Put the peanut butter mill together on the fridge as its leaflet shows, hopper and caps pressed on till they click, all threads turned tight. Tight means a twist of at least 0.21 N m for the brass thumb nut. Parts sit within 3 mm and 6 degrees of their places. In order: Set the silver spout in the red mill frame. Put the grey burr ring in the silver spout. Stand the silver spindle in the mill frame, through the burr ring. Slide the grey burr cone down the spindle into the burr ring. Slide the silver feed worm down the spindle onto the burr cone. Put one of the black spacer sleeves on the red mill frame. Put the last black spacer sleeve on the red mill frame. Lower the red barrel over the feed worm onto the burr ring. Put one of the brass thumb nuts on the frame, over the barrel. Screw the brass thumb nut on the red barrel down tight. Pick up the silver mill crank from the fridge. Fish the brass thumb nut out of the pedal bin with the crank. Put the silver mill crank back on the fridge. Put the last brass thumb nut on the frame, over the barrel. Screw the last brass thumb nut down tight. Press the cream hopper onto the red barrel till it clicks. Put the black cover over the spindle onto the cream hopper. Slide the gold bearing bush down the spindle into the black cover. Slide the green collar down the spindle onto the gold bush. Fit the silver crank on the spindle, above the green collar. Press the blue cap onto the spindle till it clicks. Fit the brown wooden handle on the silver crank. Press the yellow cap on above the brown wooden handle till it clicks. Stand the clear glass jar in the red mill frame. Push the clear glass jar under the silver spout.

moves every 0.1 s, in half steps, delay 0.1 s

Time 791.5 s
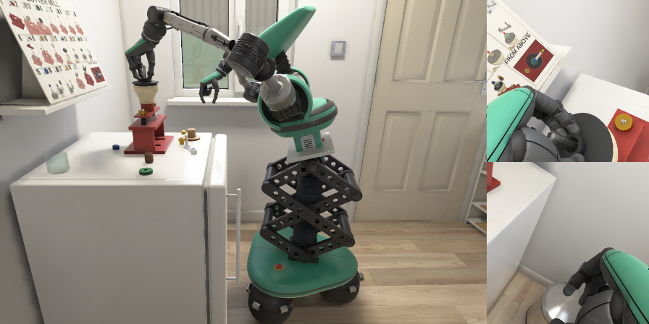C521 R462567629501599485400500497017t515524624i515570625m507543574r490541566l479539560e516565702 L415533539501600503588501453020t515472624i524437625m505438625r490457556l478458551e503510483

L502508499
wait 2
Lt500487497i499507498m501505498
L500502500500502500500t500496499i500503499m500502499
Lt500501500i500499500m500499500
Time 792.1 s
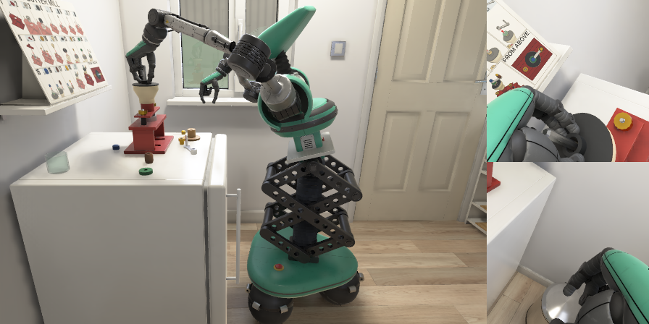C521 R462567629501599485400500497017t515524624i515570625m507543574r490541566l479539560e516565702 L415534539500600504588502453020t515472624i524437626m506437625r490457556l478458551e504511482

Lt500501500i500499500
Lt500502500i499498500m500498500
Lt500502500i500498500m500498500
Lt500506500i500493500m500493500r500501501l500501501
L502498499t500510500i500490500m500491500r500501502l501503503
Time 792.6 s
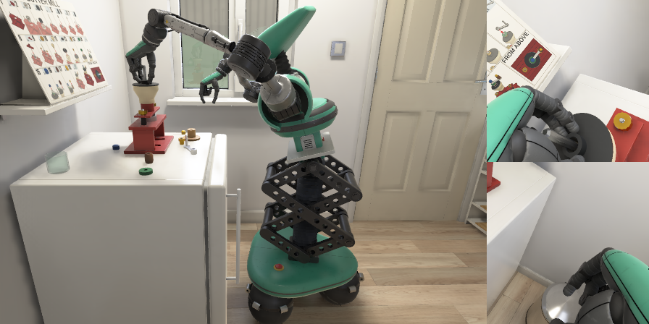C521 R462567629501599485400500497017t515524624i515570625m507543574r490541566l479539560e516565702 L415534539500600504588502453029t515475624i524431626m506432625r490458556l478458551e504511482

L502480499t500511500i500492500r500502506l501502505
L502456503t500510500r500501504l501501503
L511438520t500501500m501498500r500502504l500499504
L518436539t500497500r500502503l500501504
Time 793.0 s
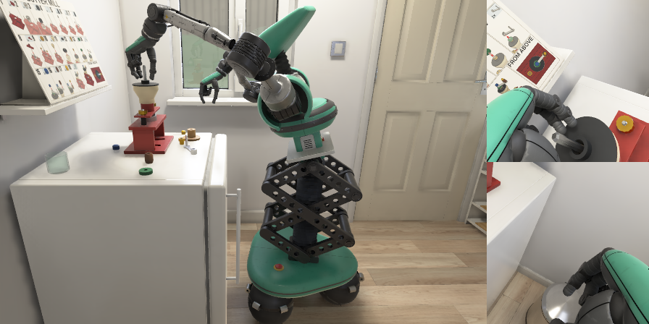C521 R462567629501599485400500497017t515524624i515570625m507543574r490541566l479539560e516565702 L416525541500600504588502453044t515485624i524425626m506426625r490460562l478460556e504508484

L533448564500498500500r500501503
L543468580l501501503
L554494587497498500500r500500502
L558518586497498500500t500499500r500500502
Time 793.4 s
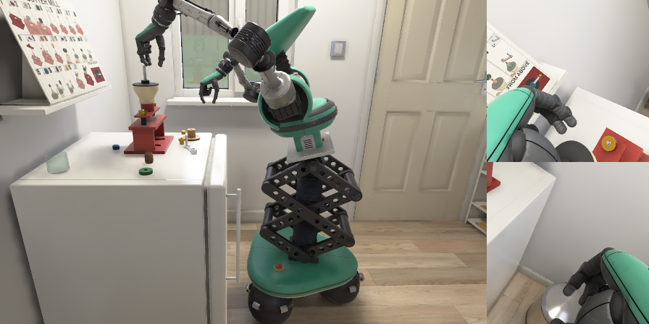C521 R462567629501599485400500497017t515524624i515570625m507543574r490541566l479539560e516565702 L423520555500600503589502454041t515481624i524425626m507425625r490461564l479461559e505502490

L562544576r500499501
L563562560500496500500r500499501
L561578536
L558590515499496498500
